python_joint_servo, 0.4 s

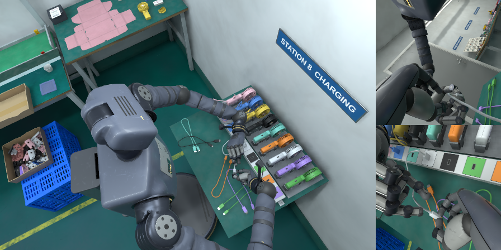R joints 52 37 -86 93 96 -55 48, 366 -25 95, -77 46 -43, 61 34 -71, 0, tips 17 43 105, 19 60 108, 6 46 62, -10 43 56, -22 42 51. L joints 31 29 -56 73 139 -80 -138, 397 9 138, -4 -88 -48, 61 36 -71, 8, tips 15 -31 124, 15 -63 126, 7 -44 74, -10 -41 66, -22 -39 59. Torso joints 814. Base. Camera 234 -307 1224, -1 47 -88, 96 -25 -14
right.servo_j([0.906, 0.649, -1.500, 1.628, 1.682, -0.951, 0.838])
right.gripper.move(0.000)
right.move_thumb(0.017, 0.043, 0.105)
right.move_index(0.019, 0.060, 0.108)
right.move_middle(0.006, 0.046, 0.062)
right.move_ring(-0.010, 0.043, 0.056)
right.move_little(-0.022, 0.042, 0.051)
left.servo_j([0.540, 0.503, -0.979, 1.266, 2.427, -1.395, -2.411])
left.gripper.move(0.008)
left.move_thumb(0.015, -0.031, 0.124)
left.move_index(0.015, -0.063, 0.126)
left.move_middle(0.007, -0.044, 0.074)
left.move_ring(-0.010, -0.041, 0.066)
left.move_little(-0.022, -0.039, 0.059)
torso.move(0.814)
base.move(0.000, 0.000, 0.000)

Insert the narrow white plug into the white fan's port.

right.gripper.move(0.001)
right.move_thumb(0.019, 0.056, 0.097)
right.move_index(0.021, 0.046, 0.099)
left.servo_j([0.541, 0.493, -1.030, 1.294, 2.353, -1.330, -2.332])
left.move_thumb(0.015, -0.030, 0.124)
left.move_index(0.015, -0.064, 0.126)
left.move_little(-0.021, -0.039, 0.059)
